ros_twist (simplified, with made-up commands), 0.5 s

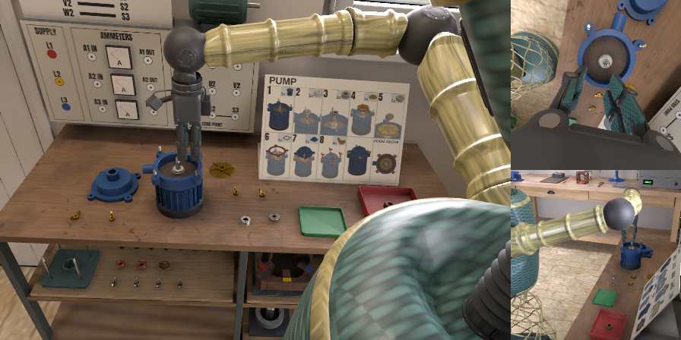R 686 90 192, 1 0 -100, 95 -32 0, 40. Base. Camera -17 257 693, 71 -35 -62, -38 -92 7

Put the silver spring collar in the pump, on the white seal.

twist: {linear: {x: -0.152, y: -0.174, z: -0.128}, angular: {x: -0.01, y: 0.00, z: -0.08}}
gripper: {position: 0.040}
cmd_vel: {linear: {x: 0.000, y: 0.000}, angular: {z: 0.000}}
